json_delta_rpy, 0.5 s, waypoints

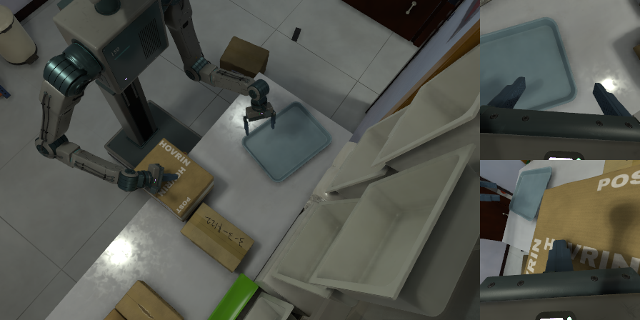R 423 -216 178, 45 66 -60, 29 -74 -60, 0. L 585 184 196, 35 -26 -90, -60 -80 0, 110. Camera 834 -462 1614, -15 31 -94, 80 59 7

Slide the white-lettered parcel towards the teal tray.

{"right": {"position": {"x": -0.4, "y": 101.8, "z": -10.0}, "rotation": {"roll": 0.5, "pitch": 0.9, "yaw": 0.7}}, "left": {"position": {"x": 1.3, "y": 0.1, "z": -0.4}, "rotation": {"roll": -0.1, "pitch": 0.0, "yaw": 0.0}}}
